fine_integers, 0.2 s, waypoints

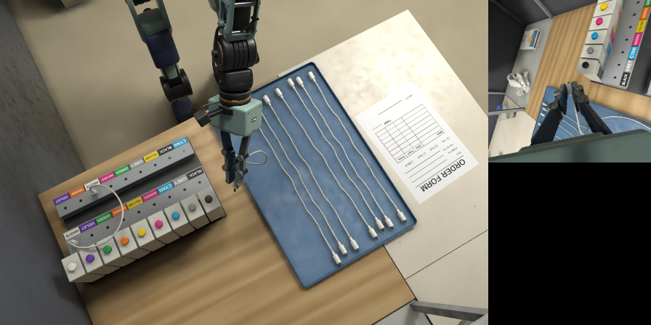R 617 -136 218, 61 -31 -73, -75 -53 -40, 12. Base. Camera 827 -225 1160, -23 12 -96, 45 89 0
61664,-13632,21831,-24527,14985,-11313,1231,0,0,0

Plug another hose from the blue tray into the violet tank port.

58128,-15925,23049,-23459,17227,-10416,2,1,6,2
